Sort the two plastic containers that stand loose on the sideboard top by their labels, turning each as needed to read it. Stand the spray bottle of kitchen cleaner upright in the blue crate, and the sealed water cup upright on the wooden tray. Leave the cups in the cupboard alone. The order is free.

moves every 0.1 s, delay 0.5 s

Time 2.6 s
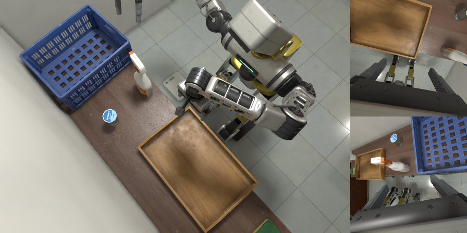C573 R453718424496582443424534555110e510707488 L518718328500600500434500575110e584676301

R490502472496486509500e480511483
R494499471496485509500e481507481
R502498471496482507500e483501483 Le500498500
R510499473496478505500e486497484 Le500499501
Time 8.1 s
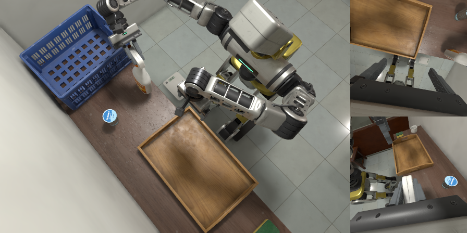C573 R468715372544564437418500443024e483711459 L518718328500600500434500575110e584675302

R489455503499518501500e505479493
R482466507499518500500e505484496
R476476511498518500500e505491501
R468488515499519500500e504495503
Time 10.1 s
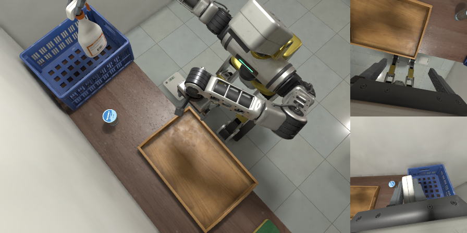C573 R415677397453565439421500561024e488691453 L518718328500600500434500575110e584675302

R501550502501510499500e503524519
R501548502501509499500e504519515
R502544501500508499500
R502534502500507499500
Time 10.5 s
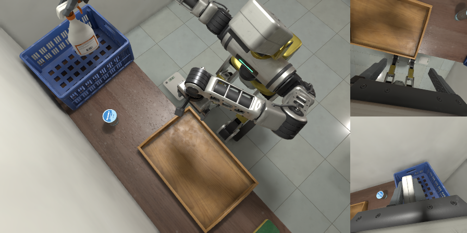C573 R402688405437563455442500582024e487697458 L518718328500600500434500575110e584675302

R502525501500505499500
R502516501500503499500
R502511501500503499500
R501504501
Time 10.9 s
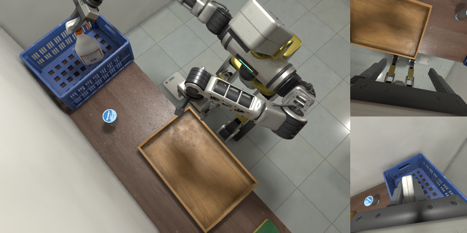C573 R401711405431563466455500589024e488708467 L518718328500600500434500575110e584675302

R501501500
hold
hold
R500502500501500500540
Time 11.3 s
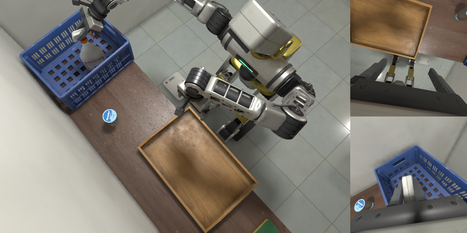C573 R401724406429564471463501593024e489713470 L518718328500600500434500575110e584676302

hold
hold
hold
R500499501
R502498501
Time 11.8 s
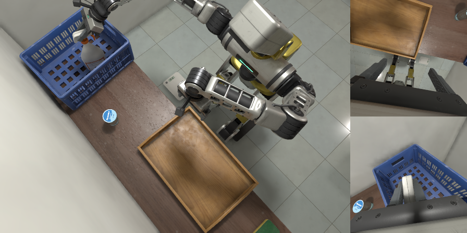C573 R401725406428564472464500593024e489713470 L518718328500600500434500575110e584675302

R507493503
R514487505
R523479508
R530472511
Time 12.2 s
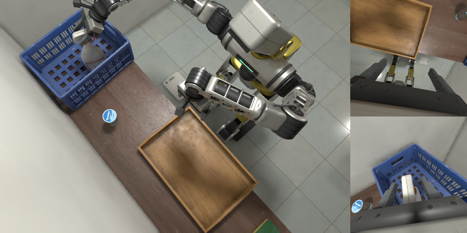C573 R401726406428564473464500593064e489713469 L518718328500600500434500575110e584676302

R532466512
R530461511
R524459508
R518459506
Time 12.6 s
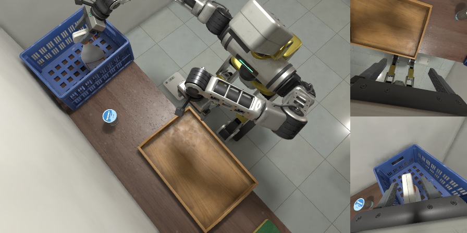C573 R405723407428564473464500593064e490713471 L518718328500600500434500575110e584676302

R512467504e500483495
R508476502
R504487501
hold
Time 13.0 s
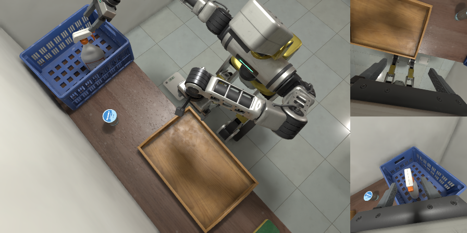C573 R417708412428564473464500593064e493714475 L518718328500600500434500575110e584676302

hold
hold
R501508492500497499522 L507498499
R502517482501493499500 L515495499
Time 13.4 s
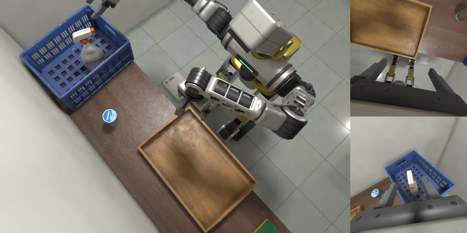C573 R424694414428564473464500593064e493708473 L518718328500600500434500575110e584676302

R503526472502488498500 L523492498
R504532465503485498500 L530490498
R505537459503483498500 L535489497
R506540457503482497500 L537488497
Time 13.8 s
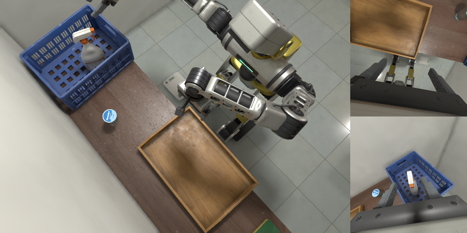C573 R424693414429564472464500593064e493707472 L518718328500600500434500575110e584676302

R506541456503481497500 L538487497
R506541456503481497500e493497490 L538487497
R506541456503481497500 L538488496
R506541456503481497500 L538488496
